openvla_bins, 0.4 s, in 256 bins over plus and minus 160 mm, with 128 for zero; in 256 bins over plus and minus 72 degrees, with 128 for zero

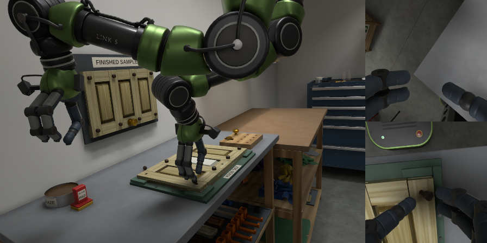R 31 135 663, 8 98 17, -55 19 -81, 26, tips 0 -22 145, 12 21 146, -12 21 147. L -232 41 464, 5 98 -19, 12 18 98, 36, tips 0 27 129, 12 -26 130, -12 -26 131. Base. Camera 320, -9 -98 -19

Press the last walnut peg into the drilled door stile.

128 128 128 128 128 127 52 128 128 128 128 128 128 128 128 128 128 128 128 128 128 128 73 128 128 128 128 128 128 128 128 128 128 128 128
